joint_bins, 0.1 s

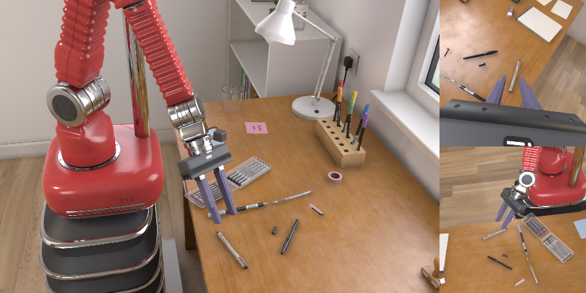R joints -57 12 145 68 -18 136, 330 338 824, 50 26 -82, 49 -87 3, 39. Camera 1127 160 1589, -81 16 -56, 19 98 1

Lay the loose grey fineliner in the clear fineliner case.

124 133 128 130 119 141 78
